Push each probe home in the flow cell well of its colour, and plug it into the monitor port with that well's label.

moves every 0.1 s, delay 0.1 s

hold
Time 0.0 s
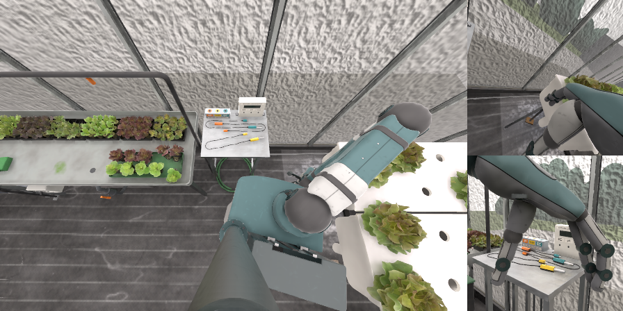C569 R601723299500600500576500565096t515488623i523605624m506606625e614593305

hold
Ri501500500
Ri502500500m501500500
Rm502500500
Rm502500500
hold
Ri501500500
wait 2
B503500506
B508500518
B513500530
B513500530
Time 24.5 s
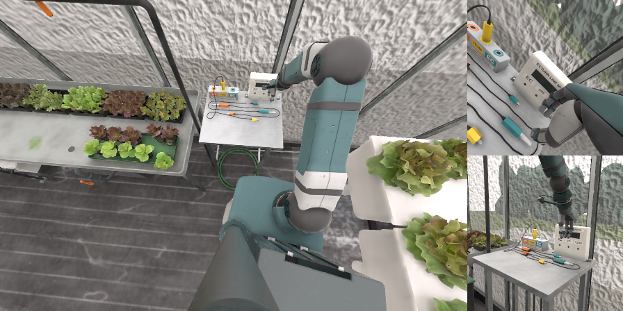C569 R555678402500599490504510599033t516523624i524571625m507571625e555561316

R500519500e500520500
R500519500e500519499
R500517499e500519498
R500511500e500514497
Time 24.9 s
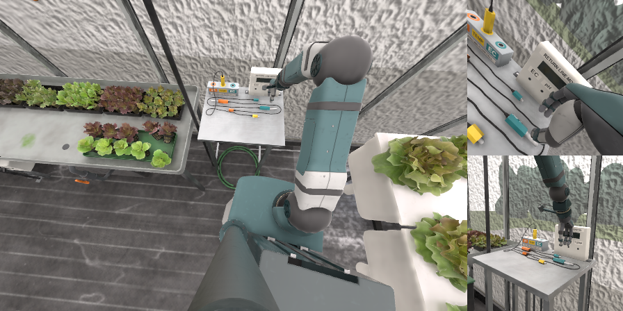C569 R555678402500599490504510599033t516523624i524571625m507571625e555560316

R500505500
hold
hold
hold
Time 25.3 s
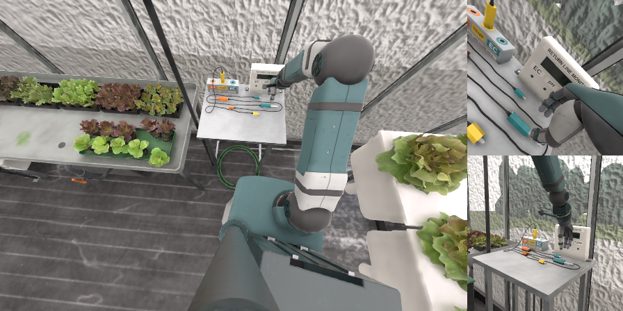C569 R555676402500599490504510599033t516523624i524571625m507571625e555560315

hold
R496507500500499500500
R491514499
R487521499500498500500
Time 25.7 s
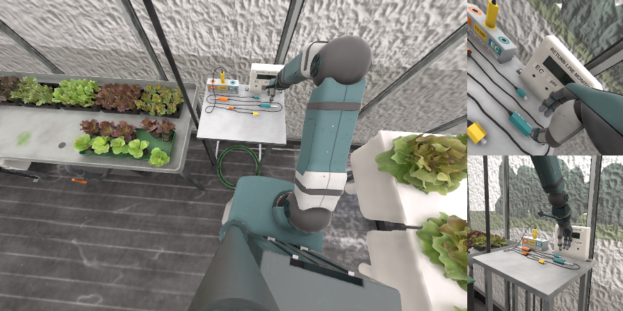C569 R554678402500599490503510599033t516523624i524571625m507571625e555560316

R486526499500497500500
R489526499t500506499i499497499m500498499
R493523499500499500500t500499500i499500500m500501500
R496517500t500508498i499496499m499496499
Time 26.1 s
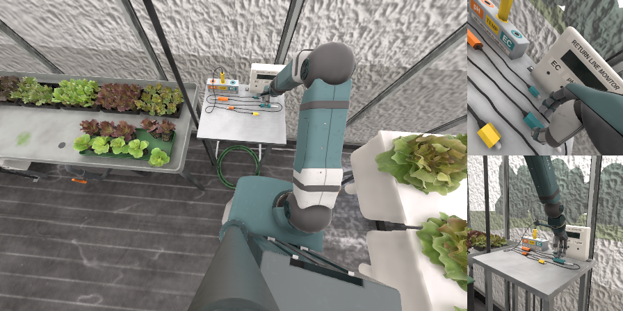C569 R549690401500599489500511599029t516526624i523569625m507570624e552567322

R498512500t499501501i500498501m500497501
R500508500t500506500i500498500m500498500
R500505499t500498501i501499500m500499501
Rt501509498i500495499m500495499
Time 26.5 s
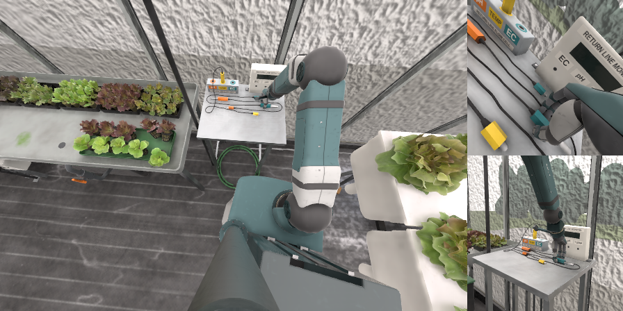C569 R548694402500599490500510599023t515529624i523567625m506567625e552570323

R500502499t500497501i501500501m500500501
Ri500502501m500496501
Rt500504500i500499500m500498500
Rt501518495i499492498m499491497
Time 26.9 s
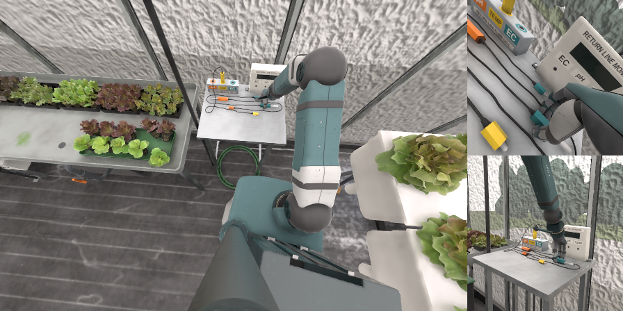C569 R548694402500599490500510599022t515528625i524566625m506564626e552570323

Rt503529489i498486496m499487494
Rt503529488i498485495m499486493
hold
Rm500486494
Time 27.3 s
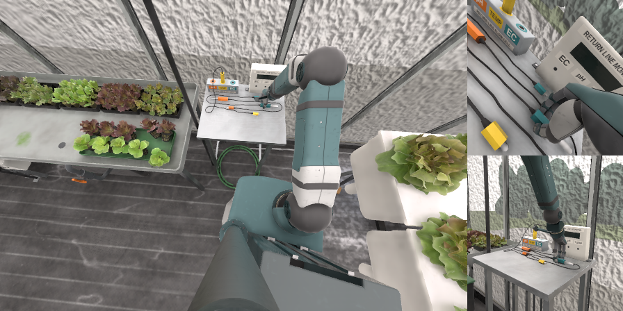C569 R548694402500599490500510599016t516532624i523564625m506562624e552570323

hold
hold
R501494499501502501500t502524491i499488497m499489496
R501485499504505503500t501521492i499490497m499490496
R500471500508510506500t501519493i499491497m499491496
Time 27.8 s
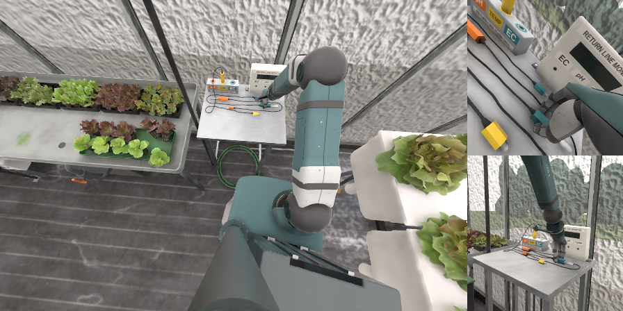C569 R548693401499600490501510600016t516532624i523564625m507562624e552569323

R499461500511513509500t501518494m499492497
R495459502514515512500t501517494i499492498
R490463505516516515500t501516494i499493498m500493497
R484472508516515517500t501516495
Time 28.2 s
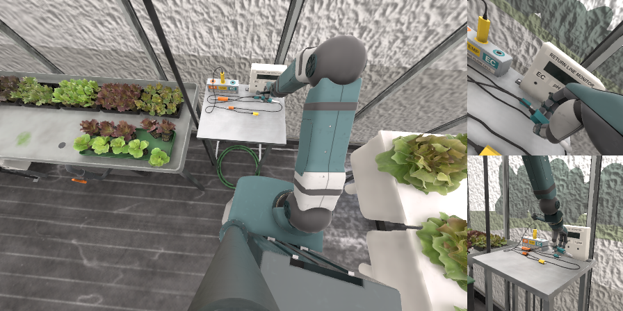C569 R547678402486599508519495598017t515531624i524563625m506562625e552559315

R481479510516513519500t501515495
R479483511516511520500m500494498
R478484510516510521500i499494498
R477485509516509522500
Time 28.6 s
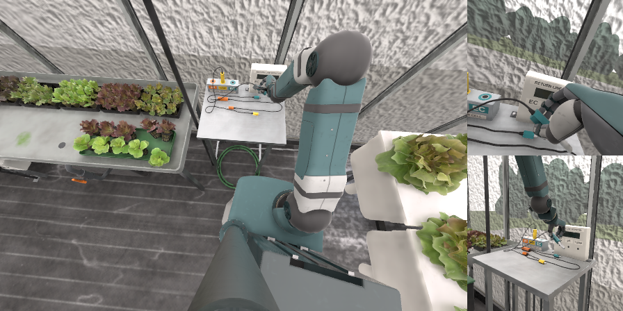C569 R537666408461583540545479587017t515531624i524563625m507563625e549557313

R477486510516507523500
R477486510515505523500
R476486509514504524500
R476486509514502525500
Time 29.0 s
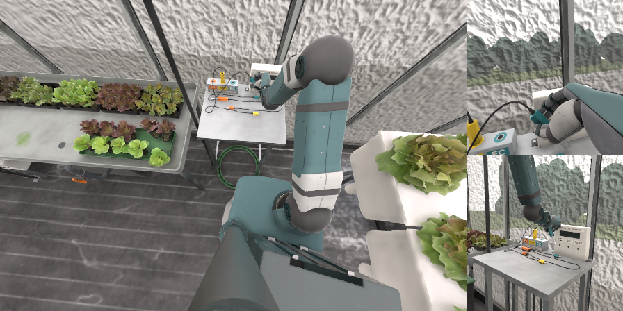C569 R527659413444559559559478578017t515531624i524563625m507563625e546560316

R476487509514501525500
R476489510513499525500
R477492511512498523500
R481503514509498517500t502514496
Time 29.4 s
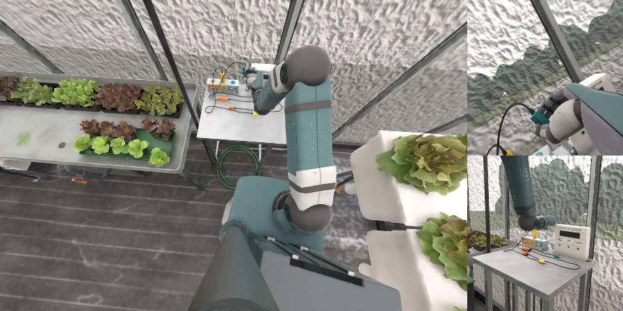C569 R516652417430521568567487573017t515531624i524563625m507563625e541569322

R485514517505498512500
R491517515502499506500
R497513510
R500506504
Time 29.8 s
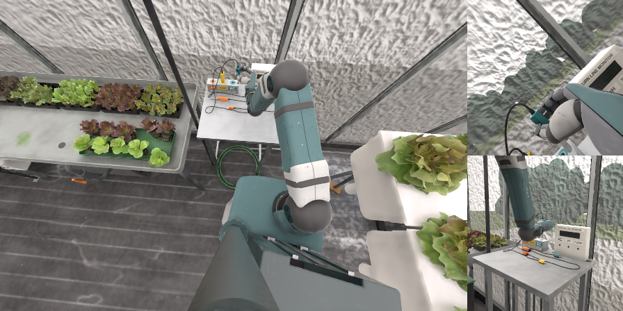C569 R509655424426501567567493574017t515531624i524563624m507563625e537581328

R501502501500500500500
hold
hold
hold
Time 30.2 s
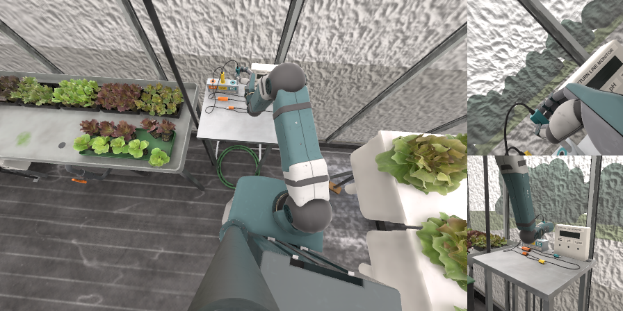C569 R509657425426501567567493574017t515531624i524563624m507563625e537583329

hold
R497499504
R493498508499499500500
R490498511498499501500
R489497513498499501500
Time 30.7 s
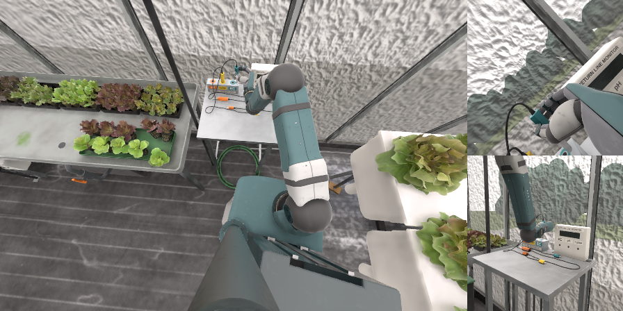C569 R506656428425502566566495575017t515531624i524563624m507563625e536584329

R490500511
R492503508499499500500
R495504505
R498505502
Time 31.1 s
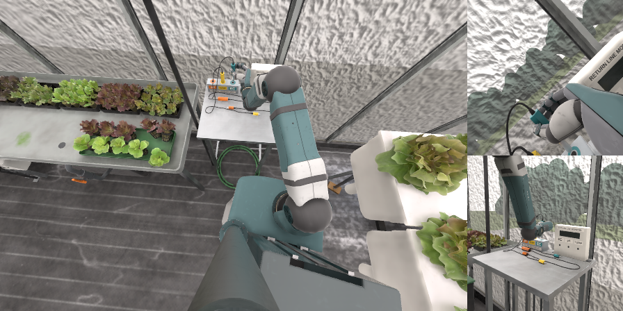C569 R503657432424502565565496576017t515531624i524563624m507563625e535586329

R500505500
R501506500
R501505500t503515496m499494498
R500505500
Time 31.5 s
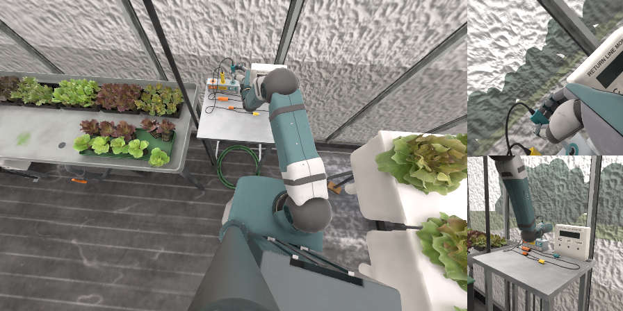C569 R503660432424502565565496576017t515531624i524563624m507563625e534589330

R500505500
R500505500
R501504500
hold
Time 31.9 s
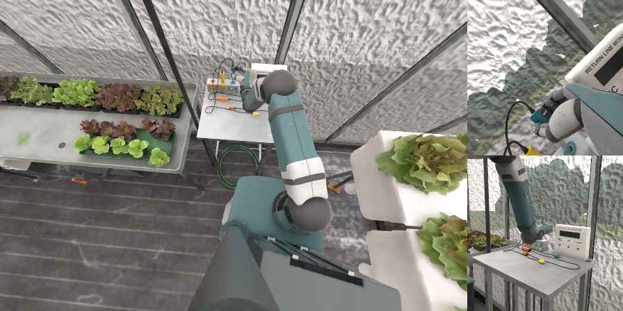C569 R502661433424502565565496576017t517532624i524564625m506563625e534590331

hold
Rt499514496
Rt499517494i499491498m500492497
R500500499t500523491i498488497m499490496
R500497500m499489496
R500495501t500524490i498487496m499488495
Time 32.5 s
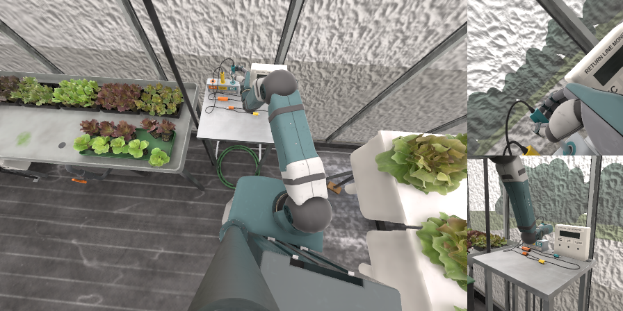C569 R503661432424502565565496576016t517532624i524564625m506563625e534589330

R501495501
R501497500
hold
hold
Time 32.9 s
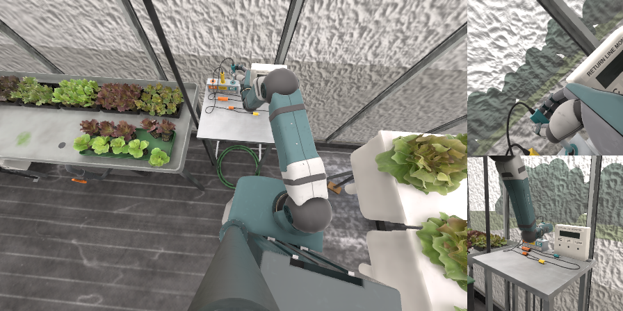C569 R503659433424502565565496576016t515532624i524563625m506563625e535588330

R500500499502500501500
R499500498503500501500
hold
R499501499501500500500
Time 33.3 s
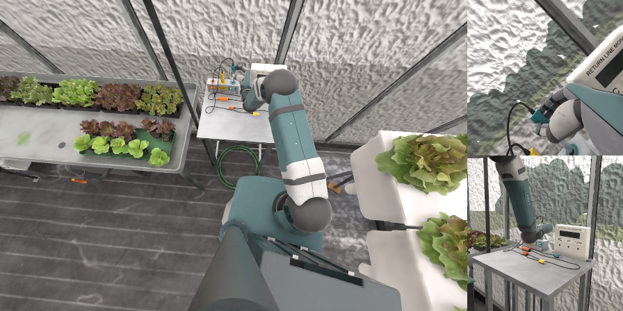C569 R503659432424500565565495576016t515532624i524563625m506563625e534589330

R500502500
R500504500
R500505500
R500505500
